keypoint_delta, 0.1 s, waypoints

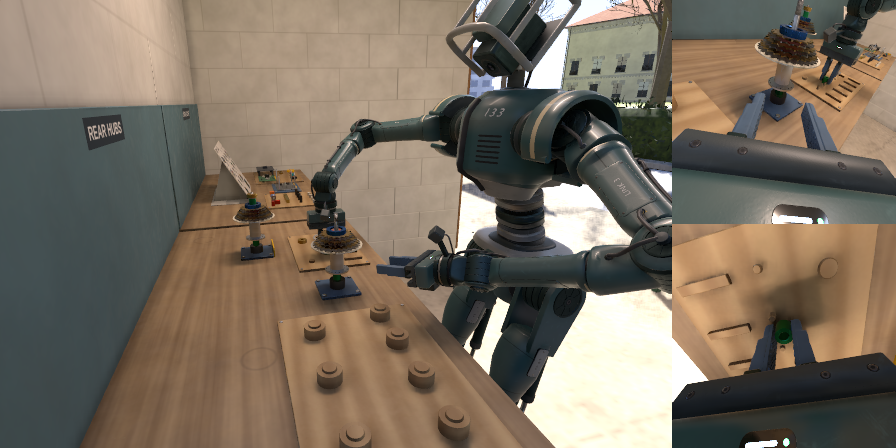R -38 437 1137, -1 100 0, -97 -1 -23, 20. L 112 358 823, -79 16 59, 60 0 80, 48. Base. Camera 453, -1 30 95, 100 2 0

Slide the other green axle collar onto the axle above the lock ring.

R500484499482501495519501505 L500500501500500498500500498 B500500500
